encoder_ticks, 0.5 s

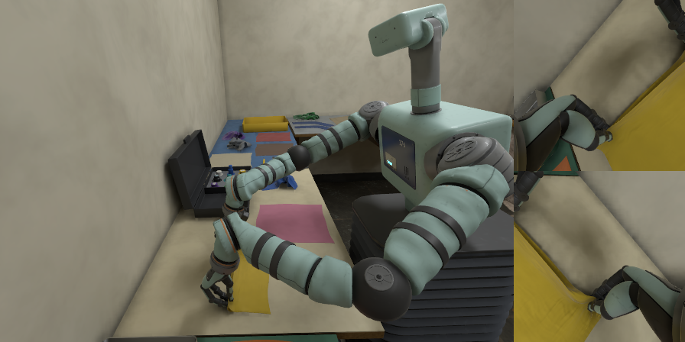R joints 77 11 -52 55 72 -97 82, 596 27 18, -34 0 -94, 94 0 -34, 0, tips 12 32 104, 18 42 105, 3 40 105. L joints 60 44 -44 79 81 -95 67, 595 221 16, -34 0 -94, -94 0 34, 0, tips 14 -29 104, 18 -41 105, 3 -40 105. Torso joints 187. Base. Camera 493 706 548, 2 -93 -38, -100 -1 -4
2924,2169,1453,2670,2873,940,2986,0,12,32,104,18,42,105,3,40,105,2734,2551,1549,2947,2973,966,2807,0,14,-29,104,18,-41,105,3,-40,105,187,0,0,2048

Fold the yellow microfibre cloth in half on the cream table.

2923,2169,1452,2672,2872,940,2988,25,13,19,104,18,61,105,4,59,105,2733,2553,1550,2948,2973,966,2807,26,13,-19,105,18,-61,106,3,-60,105,187,0,0,2048
